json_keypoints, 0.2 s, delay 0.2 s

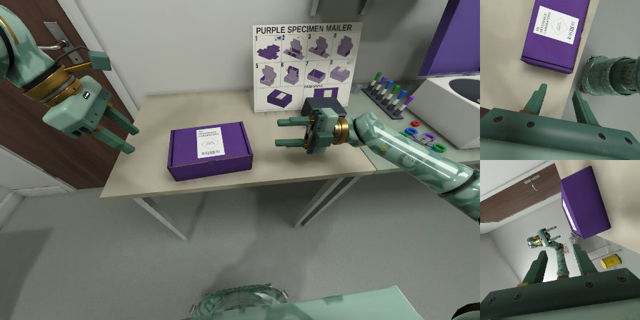R 503 -152 135, 11 99 -4, -18 -2 -98, 50. L 498 210 162, 4 -35 -94, -100 -10 -1, 50. Base. Head -7 52. Camera 207 -9 421, 61 -7 -79, -12 -99 0
{"right": {"points": [489.8, -271.5, 139.7, 509.2, -151.5, 169.0, 496.7, -153.1, 100.1]}, "left": {"points": [493.6, 252.1, 274.6, 463.5, 206.7, 162.0, 533.4, 213.5, 162.5]}, "base": [0.0, 0.0, 0.000], "head": [-0.120, 0.908]}

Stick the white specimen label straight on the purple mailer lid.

{"done": true}
